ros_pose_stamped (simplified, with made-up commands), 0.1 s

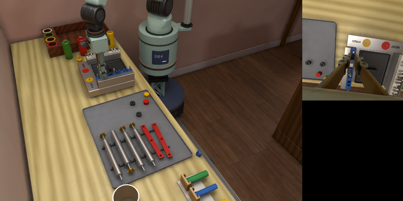R 543 -385 126, 0 0 -100, -96 -29 0, 13. Base. Camera 1701 -249 980, -73 8 -68, 11 99 0
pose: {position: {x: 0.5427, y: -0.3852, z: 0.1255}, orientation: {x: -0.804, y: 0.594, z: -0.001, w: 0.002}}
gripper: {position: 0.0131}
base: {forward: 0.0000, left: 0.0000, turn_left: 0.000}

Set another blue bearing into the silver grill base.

gripper: {position: 0.0281}
base: {forward: 0.0001, left: 0.0001, turn_left: 0.000}
